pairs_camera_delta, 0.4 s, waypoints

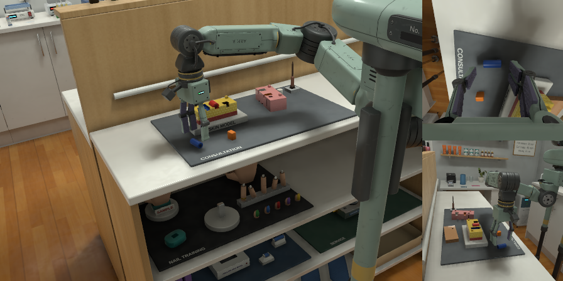R -39 -28 1097, 8 88 46, -57 -34 75, 66. Base. Camera 525, -8 -89 -45

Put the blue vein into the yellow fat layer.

position x=+0 y=+3 z=+1 rotation rx=-0.3 ry=+0.0 rz=+0.0 | base forward=+0 left=+0 turn_left=+0.0
